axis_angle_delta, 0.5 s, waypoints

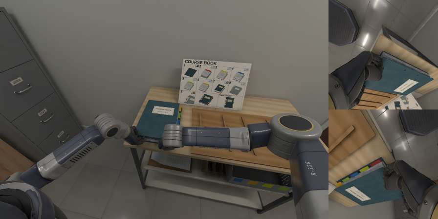R 524 77 71, 88 32 -35, -34 -9 -93, 0, tips 22 69 103, 21 76 126, 5 75 128, -12 79 122, -28 80 109. L 524 219 71, 87 -34 -35, 34 -8 94, 0, tips 22 -69 102, 21 -76 127, 3 -76 127, -13 -79 122, -28 -80 109. Base. Camera 116 17 595, 73 14 -66, 19 -98 0

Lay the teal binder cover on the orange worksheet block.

right position: 0.1 -0.1 -0.1; rotation: 0.05 0.98 -0.18 3.0; thumb: 0.3 1.7 -2.2; index: 0.0 -1.5 -0.2; middle: 0.0 -1.4 -0.3; ring: 0.0 -0.1 0.0; little: 0.0 0.0 0.0
left position: 0.2 -0.1 0.0; rotation: -0.08 1.00 -0.03 3.1; thumb: 0.4 -1.6 -2.1; index: -0.1 1.4 -0.2; middle: 0.0 1.5 -0.4; ring: 0.0 0.4 -0.1; little: 0.1 0.0 0.0
base: 0.0 0.0 0.0
